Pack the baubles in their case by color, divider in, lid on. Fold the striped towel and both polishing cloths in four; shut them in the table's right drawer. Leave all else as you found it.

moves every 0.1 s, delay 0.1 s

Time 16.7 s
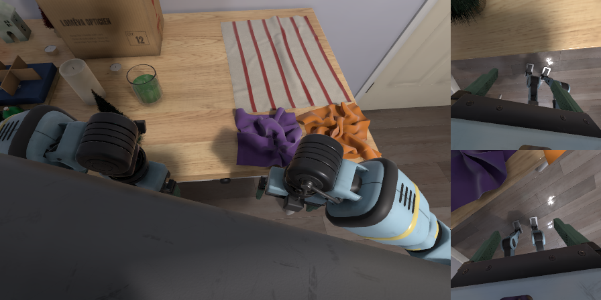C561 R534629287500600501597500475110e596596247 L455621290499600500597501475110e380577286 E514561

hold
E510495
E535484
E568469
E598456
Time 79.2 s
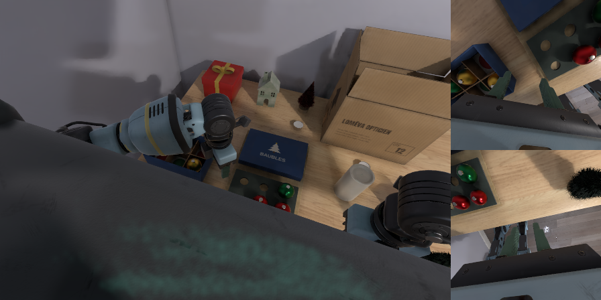C554 R565619275500600500594500465030e630566235 L498639332500600500541500409060e424592316 E521554

L536500471
L533499474
L529500477
L526500480
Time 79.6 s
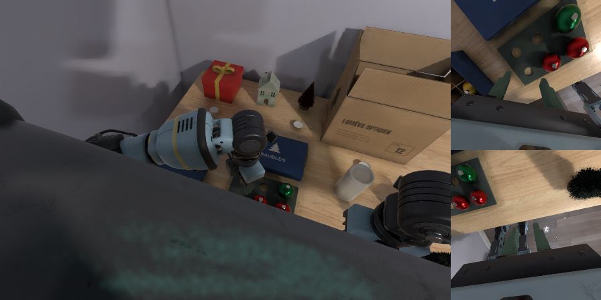C554 R565619275500600500594500465030e630566235 L512638320500600500541500409060e437596314 E521554

L522504483
L519508486
L516512487
L513513489
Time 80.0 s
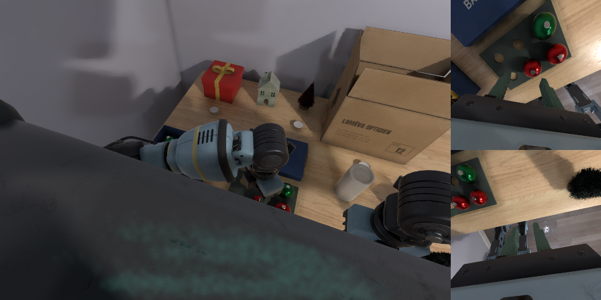C554 R565619275500600500594500465030e630566235 L521642314500600500541500409060e446598311 E521554

L508509494
hold
L500500500
hold
hold
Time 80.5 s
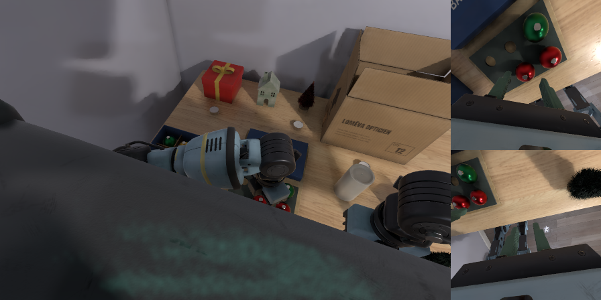C554 R565619275500600500594500465030e630566235 L523644312500600500541500409060e447599310 E521554

Le500505494
Le502512486
Le504515482
Le503513485
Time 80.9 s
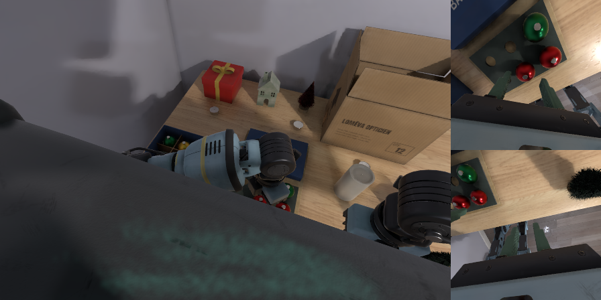C554 R565619275500600500594500465030e630566235 L523644312500600500541500409060e448603305 E521554

hold
hold
L500501501
L500506501
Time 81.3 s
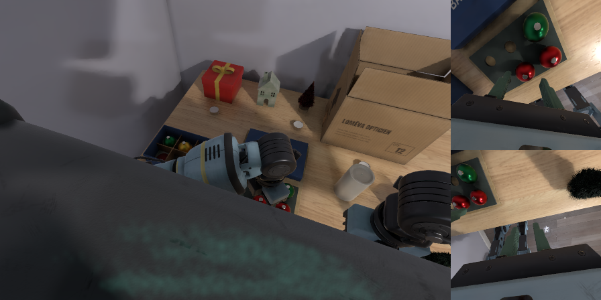C554 R565619275500600500594500465030e630566235 L523644312500600500541500409060e449605303 E521554

L499511500
L499513500
L500513501
L500513501
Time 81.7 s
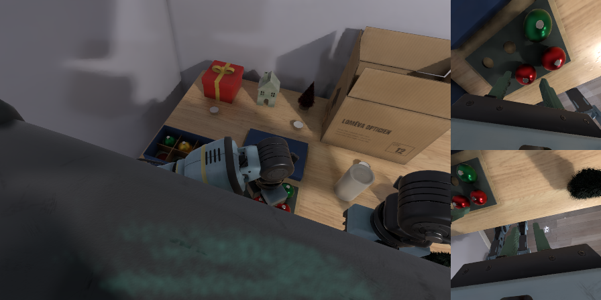C554 R565619275500600500594500465030e630566235 L523649312500600500541500409060e448606302 E521554

L500512501
L500507501
L500502500
hold
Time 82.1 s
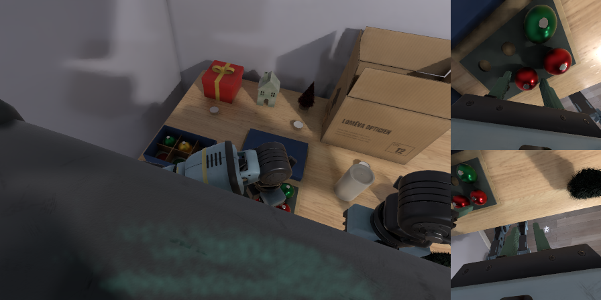C554 R565619275500600500594500465030e630566235 L523653313500600500541500409060e448606302 E521554

hold
L500500500500500500497
L500500500500500500496
hold
L500500500500500500497
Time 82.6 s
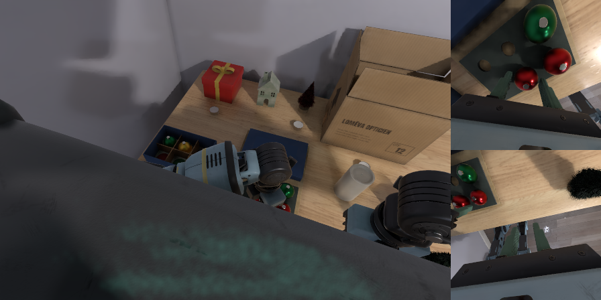C554 R565619275500600500594500465030e630566235 L523653312500600500541500409056e448606302 E521554

hold
L500500500500500500497
hold
L500500500500500500497
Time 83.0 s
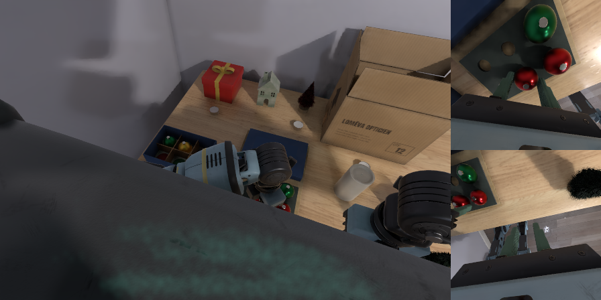C554 R565619275500600500594500465030e630566235 L523653312500600500541500409050e448606302 E521554

hold
L500500500500500500497
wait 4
L500492500
L500483500
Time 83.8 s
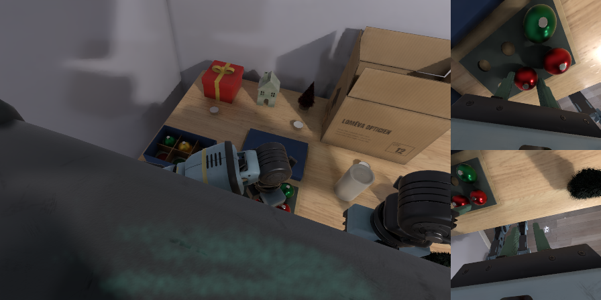C554 R565619275500600500594500465030e630567235 L523652312500600500541500409046e448606302 E521554

L500480501
L500481500
L500482500e501492509
L499482500e499488514
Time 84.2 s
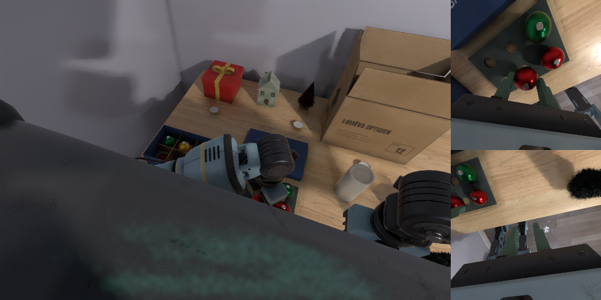C554 R565619275500600500594500465030e630566235 L523644312500600500541500409047e448604305 E521555

L495482503e494485517
L489483506e489484519
L483484510e482481521
L479488512e476478522
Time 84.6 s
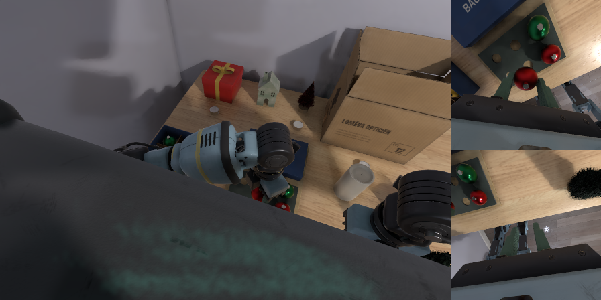C554 R565619275500600500594500465030e630567235 L519636314500600500541500409046e444597313 E521554

L476493513e473479518
L473498515e471487510
L469500517
L466499519
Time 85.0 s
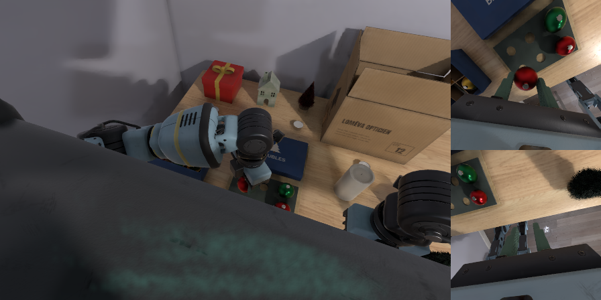C554 R565619276500600500594500465030e630567235 L508634321500600500541500409046e431590318 E521554

L462499521
L460500522
L458501524
L456500524
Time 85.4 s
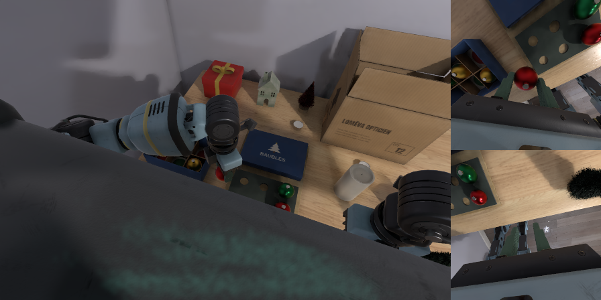C554 R565619276500600500594500465030e630566235 L492633330500600500541500409046e415586317 E521554

L456500524
L457500524
L457500524
L458500523
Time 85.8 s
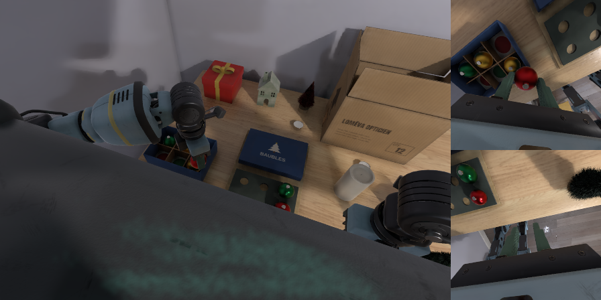C554 R565619276500600500594500465030e630566235 L473633341500600500541500409046e399580314 E521554

L462500521
L465500520
L468500518
L471501516
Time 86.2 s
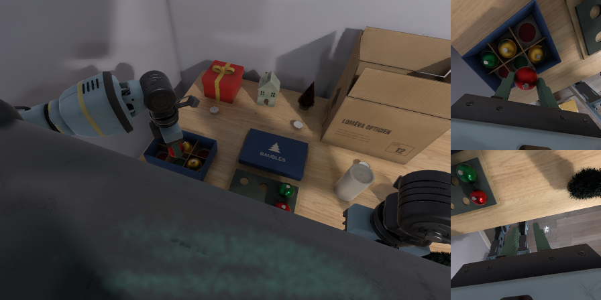C554 R565619276500600500594500465030e630566235 L456633350500600500541500409046e390574311 E521554

L476503513
L479506512
L482509510
L485511508
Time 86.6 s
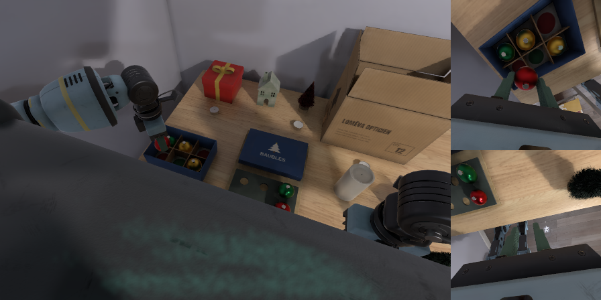C554 R565619276500600500594500465030e630566235 L446635356500600500541500409046e386572309 E521554

L491507504
L497502502
hold
hold
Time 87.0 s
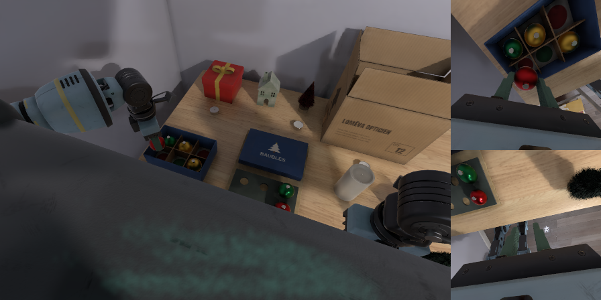C554 R565619276500600500594500465030e630566235 L443637357500600500541500409046e385572308 E521554

L501510500
L501520500
L500522500
L500517500
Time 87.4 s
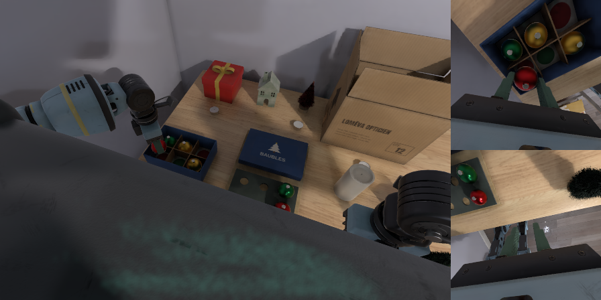C554 R565619275500600500594500465030e630566235 L443644357500600500541500409046e387575308 E521554

L500514499
L500511500
L500509500
L500508500
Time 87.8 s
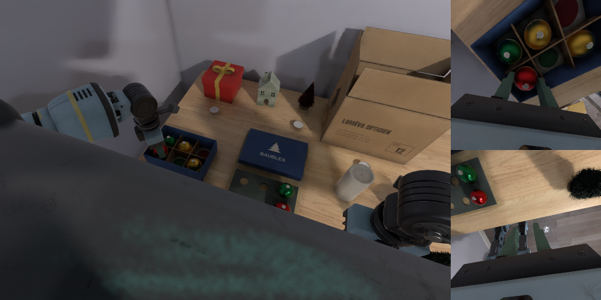C554 R565619276500600500594500465030e630566235 L443649357500600500541500409046e388577307 E521554

L500506500
L500504500
hold
hold
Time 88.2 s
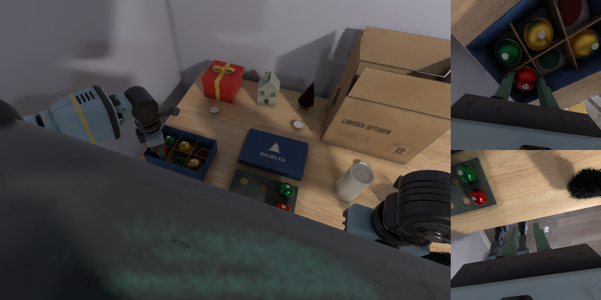C554 R565619276500600500594500465030e630566235 L443651357500600500541500409046e388577307 E521554

L500501500500500500506
hold
hold
hold
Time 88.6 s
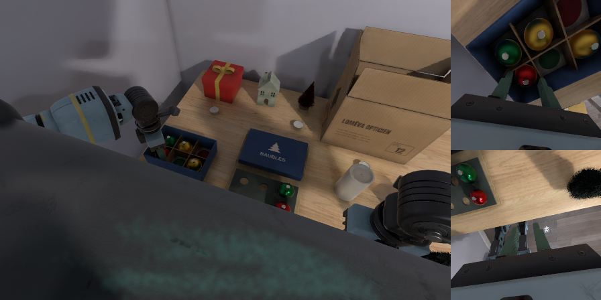C554 R565619276500600500594500465030e630566235 L443651357500600500541500409053e388577307 E521554

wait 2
L500492500
L500484500
L500481501
L501484499500500500504
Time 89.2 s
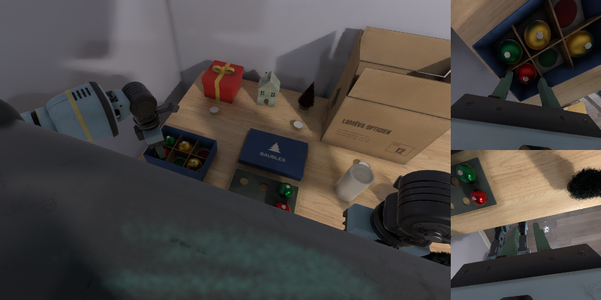C554 R565619276500600500594500465030e630566235 L443645357500600500541500409052e387575307 E521554

L506485498
L513487496500500500503
L521489493
L526492491
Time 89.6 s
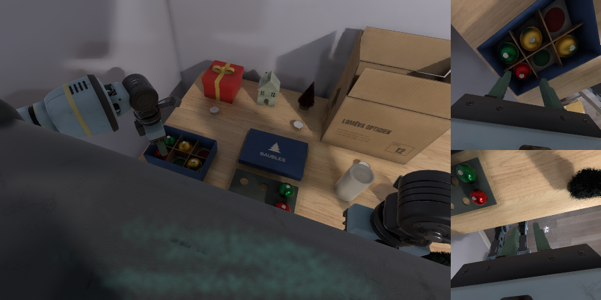C554 R565619276500600500594500465030e630566235 L448640355500600500541500409060e388575309 E521554

L530496490
L532499489
L536500488
L539500487
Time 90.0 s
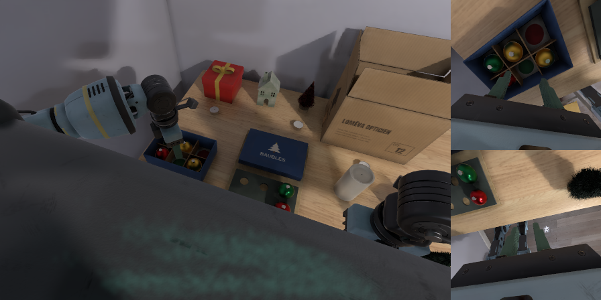C554 R565619276500600500594500465030e630566235 L462639351500600500541500409060e396580312 E521554

L543500485
L546500484
L547500484
L548500483
